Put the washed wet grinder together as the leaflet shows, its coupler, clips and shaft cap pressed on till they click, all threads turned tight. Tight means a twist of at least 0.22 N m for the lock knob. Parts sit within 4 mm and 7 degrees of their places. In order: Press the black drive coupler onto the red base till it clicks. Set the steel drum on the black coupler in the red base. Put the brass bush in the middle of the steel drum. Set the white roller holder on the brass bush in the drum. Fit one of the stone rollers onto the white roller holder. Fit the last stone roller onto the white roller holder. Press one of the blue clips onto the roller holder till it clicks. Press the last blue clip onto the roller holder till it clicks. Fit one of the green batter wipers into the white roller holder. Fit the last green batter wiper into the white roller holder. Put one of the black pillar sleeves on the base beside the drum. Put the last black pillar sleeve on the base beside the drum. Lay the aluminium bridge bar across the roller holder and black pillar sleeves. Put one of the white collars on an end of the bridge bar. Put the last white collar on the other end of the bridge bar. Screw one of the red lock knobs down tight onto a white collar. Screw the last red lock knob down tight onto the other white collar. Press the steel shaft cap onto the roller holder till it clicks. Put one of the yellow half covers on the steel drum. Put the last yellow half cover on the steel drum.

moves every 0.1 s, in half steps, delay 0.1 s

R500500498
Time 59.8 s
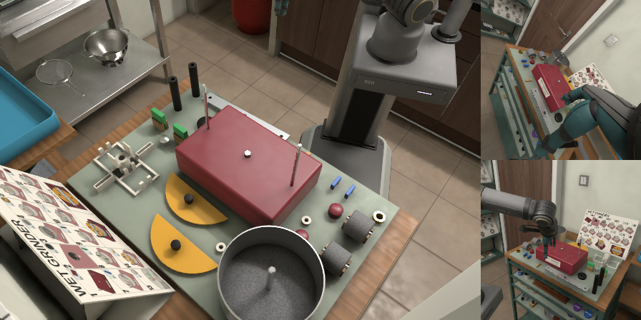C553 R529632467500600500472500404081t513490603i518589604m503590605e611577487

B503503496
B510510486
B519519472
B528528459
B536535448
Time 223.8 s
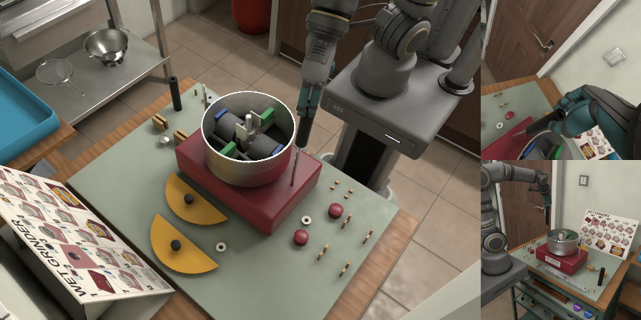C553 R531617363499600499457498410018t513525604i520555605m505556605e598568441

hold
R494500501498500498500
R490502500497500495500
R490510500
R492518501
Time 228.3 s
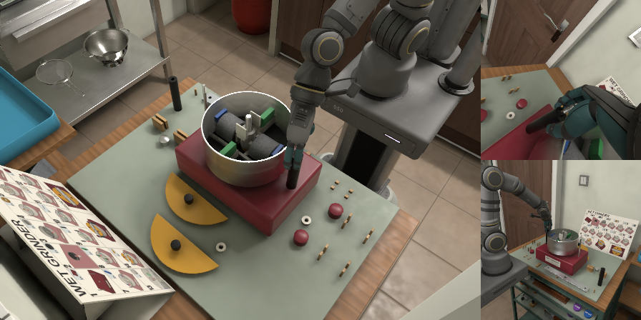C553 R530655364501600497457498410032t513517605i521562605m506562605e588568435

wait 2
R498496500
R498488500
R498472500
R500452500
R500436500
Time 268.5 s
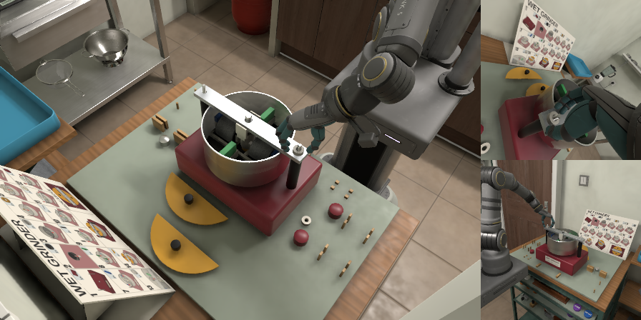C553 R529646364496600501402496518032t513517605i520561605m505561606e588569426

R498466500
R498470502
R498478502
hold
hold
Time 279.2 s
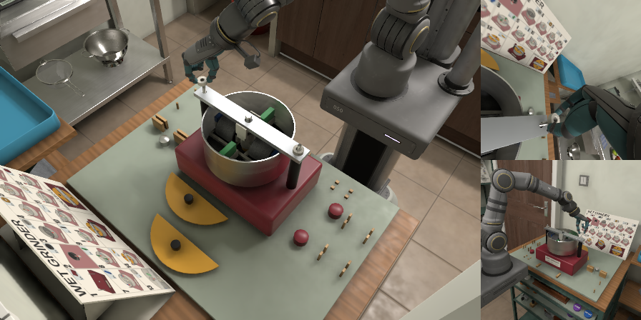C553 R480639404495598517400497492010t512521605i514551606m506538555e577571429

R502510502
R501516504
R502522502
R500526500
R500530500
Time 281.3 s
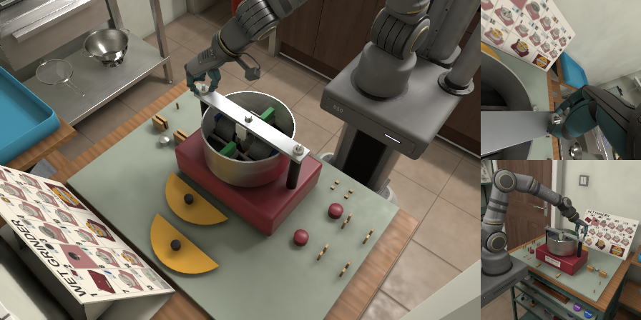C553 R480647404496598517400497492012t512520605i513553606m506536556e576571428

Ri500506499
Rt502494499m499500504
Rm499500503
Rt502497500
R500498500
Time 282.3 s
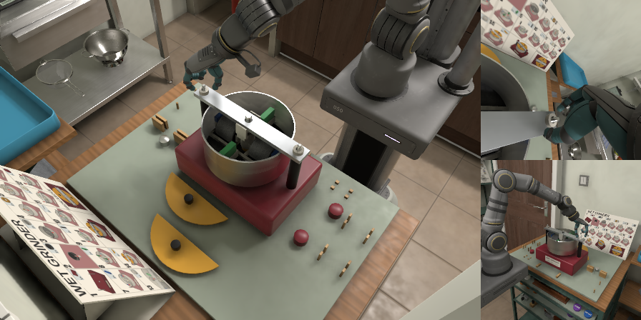C553 R480643404496598517400497492022t513514604i513561605m505536562e577571429

R498474500t499504500
R500484500
hold
hold
hold
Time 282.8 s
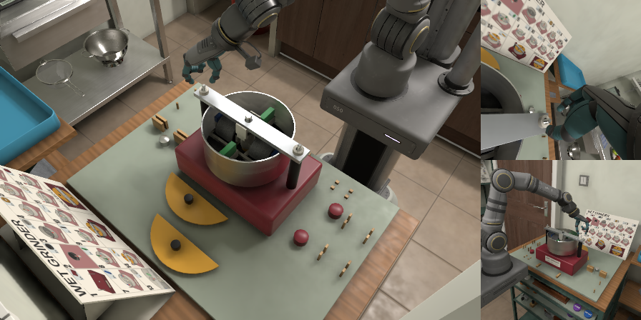C553 R480640404496598517400497492019t513518604i513561605m505536562e577571430

hold
Rt500499500i500501500m500501501
Rt500493501i501508501m500501510
Rt500483502i502517502m499511529
Rt500476500i505523500m499535540
Rt500478498m500547533
Ri505511497m501543516
Rm502525502
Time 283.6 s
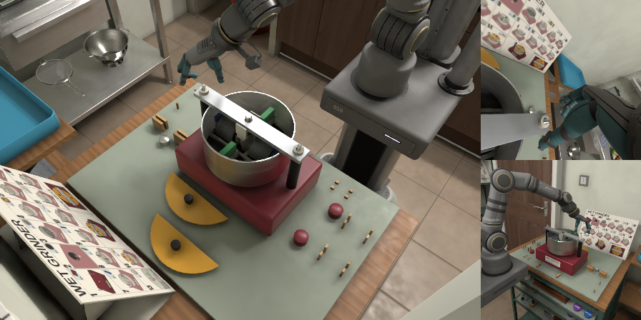C553 R480640404496598517400497492073t512493604i518585606m504572605e577571430

Rm501511499
hold
R501496492
R507488481
R517482460t500505501i500497500m500494500
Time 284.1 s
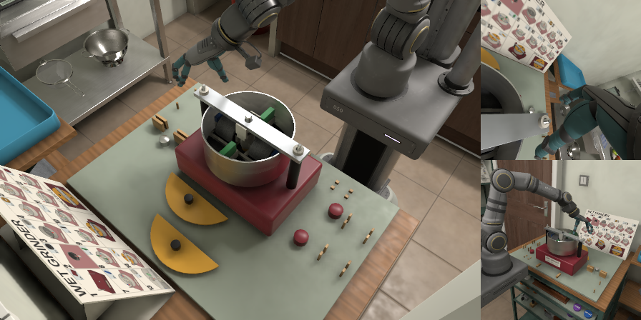C553 R480640404496598517400497492081t512489603i520585606m505589605e577571430

R527482433t500511501i500491500m500488500
R539486409t500514501i500491499m500487500
R549492388t500513500m500488500
R554498377t500512500i500494499m500489500
R559508374t500506500m500495500
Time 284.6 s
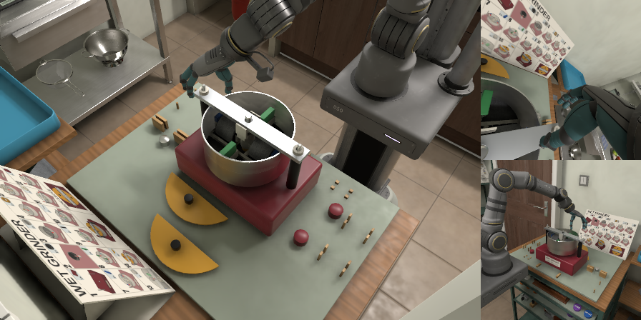C553 R487637388495598517400497492058t512504604i520575605m505574605e578571426

R561520374t500505500i500494500m500495500
R564532379t500505500i500498500m500498500
R567544385500498500500t501518498i500492500m500492499
R572556394498494500500t500504500i500497500m500498500
R576566405496486497500t500496500i500499500m500501500
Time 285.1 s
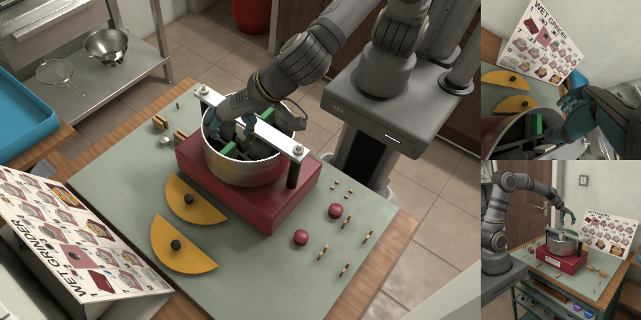C553 R500642363495598518400497491036t513518604i520567605m505566605e578575415

R583576416493478493500
R587582429491470490500
R592586442490464486500
R595588453488458484500t500499500
R593594462489454482500
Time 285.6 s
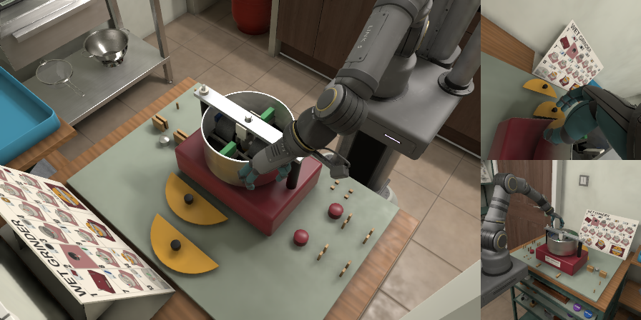C553 R517658347498599512404501474044t512511604i520567605m505568605e579576411

R586602471489456482500
R577612478490462484500
R561616486494470487500
R544616491496476489500
R527600496497484491500
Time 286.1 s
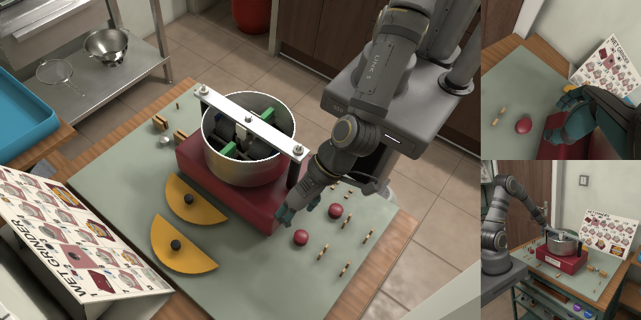C553 R532677342505600507414508450045t512511604i520567605m505568605e579578407

R514580500
R506552501498496498500
hold
hold
hold
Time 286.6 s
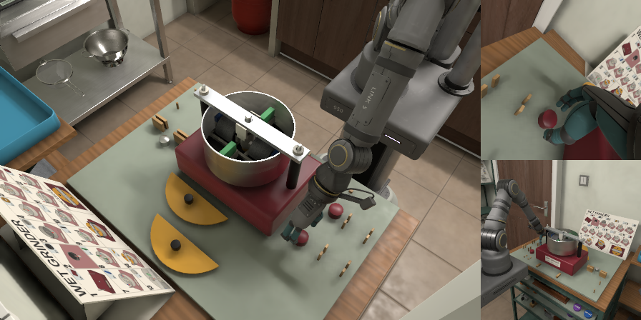C553 R536693341508599506418510444045t512511604i520567605m505568605e580584398

hold
R496516497
R495532495
R495538495498498500500
R496534497
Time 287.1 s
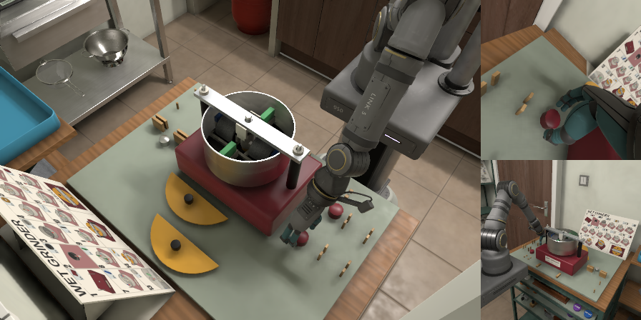C553 R536697340508599506418510444045t512511604i520567605m505568605e581587395

R498522500
R500512502500500500500
hold
R498500502t500503500i500497500m500498500
Rt500505500i500495500m500495500
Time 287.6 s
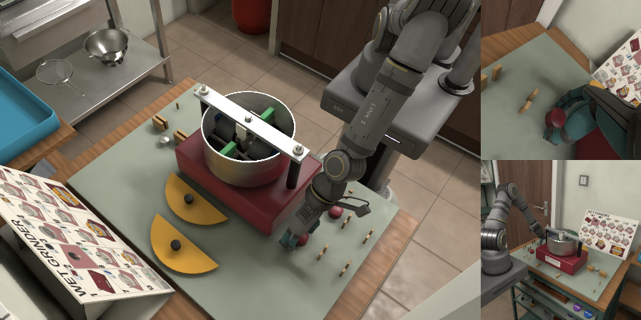C553 R536700340508599506418510443045t512511604i520568605m505568605e582589393

Rt500505500
Rt500505500i500495500m500495500
Rt500504500i500495500m500496500
Rt500504500i500495500m500496500
Rt500504500i500495500m500496500
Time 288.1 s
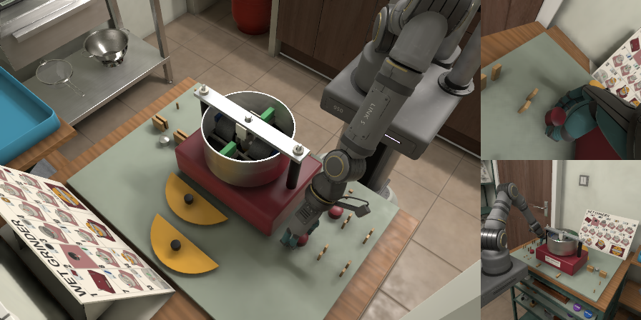C553 R535700340508599506418510443031t513517604i520560605m505561605e582589393

Rt500499500i501500500m500496500
Rt500501500i500499500m501500500
Rt501507499i500496499m500498499
Rt501513497i499493498m500496498
Rt501511498i499495499m500496499
R500498500t501511498i499494499m500496499
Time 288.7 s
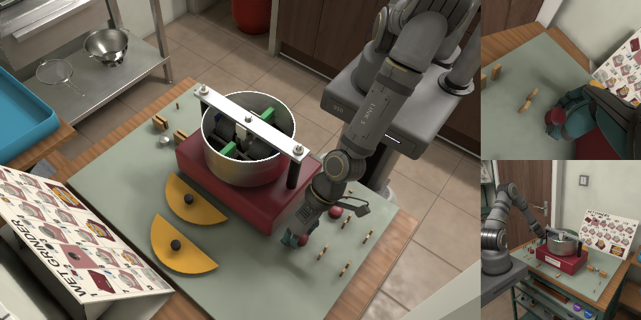C553 R535700340508599506418510443028t513519604i520559605m505559605e582589393

R500494500
R500488500
R498476500
R498468500
R498464502
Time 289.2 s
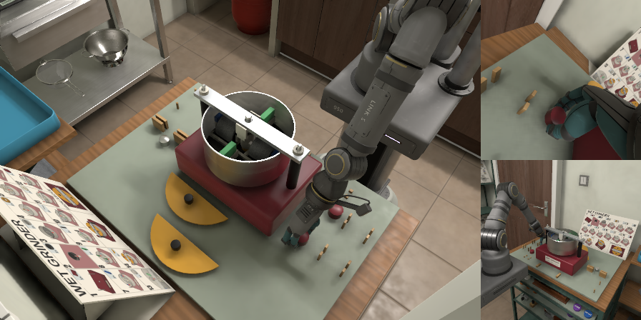C553 R535697340508599506418510443028t513519604i520559606m506559605e581587395

R500466502
R500476502
hold
hold
hold
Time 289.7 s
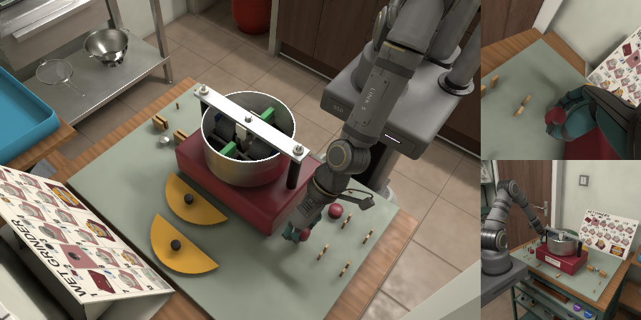C553 R535692340508599506418510443028t513519604i520559606m506559605e579584398

hold
R498482500
R496462501e481480531
R488434502e476468551
R479410505
R464390508500498498500
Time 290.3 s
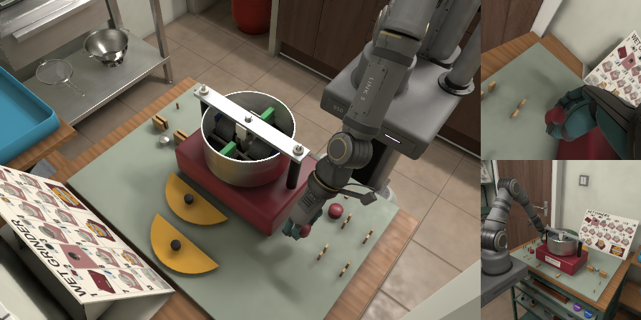C553 R534684341508600506418510443028t513519604i520559606m506559605e576580405

R451378512500496498500
R438376518500494498500
R427378525500492500500t501512497i499493498m499495498
R420384534500490500500t500510498m499496499
R414390541500486500500
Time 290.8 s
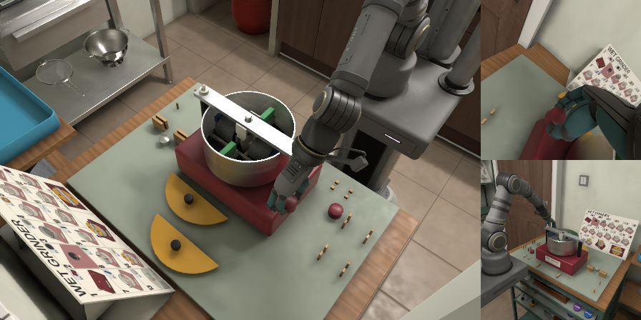C553 R522660344508599506420510440027t513519604i520559605m505559605e574574419

R414398555500484498500i500494499m500496499
R414406567500482498500
R420416582498482498500
R424428595498482500500t501511498
R430440608500484500500t501512497i499493498m500495498
